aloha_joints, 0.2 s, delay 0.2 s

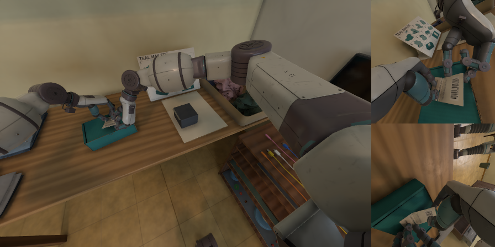R joints 116 28 -101 89 120 -51 -163, 755 118 115, 41 76 -50, -80 3 -60, 12, tips 21 35 153, 23 81 155, 9 55 93. L joints 99 45 -74 86 90 -53 -22, 837 157 94, 1 -4 -100, -55 83 -4, 13, tips 25 -43 151, 30 -75 154, 6 -77 154. Torso joints 403. Base. Camera 216 -32 591, 59 -27 -76, -42 -91 0
[1.723, 0.778, -1.291, 1.492, 1.562, -0.922, -0.391, 0.11, 0.025, -0.043, 0.151, 0.030, -0.075, 0.154, 0.006, -0.077, 0.154, 2.026, 0.487, -1.761, 1.562, 2.101, -0.882, -2.850, 0.10, 0.021, 0.035, 0.153, 0.023, 0.081, 0.155, 0.009, 0.055, 0.093, 0.403, 0.000, 0.000, 0.000]

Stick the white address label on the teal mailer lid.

[1.710, 0.777, -1.292, 1.486, 1.560, -0.905, -0.403, 0.26, 0.019, -0.030, 0.154, 0.030, -0.081, 0.155, 0.006, -0.082, 0.155, 2.038, 0.525, -1.761, 1.631, 2.086, -0.876, -2.816, 0.12, 0.021, 0.035, 0.153, 0.022, 0.085, 0.155, 0.009, 0.055, 0.092, 0.403, 0.000, 0.000, 0.000]
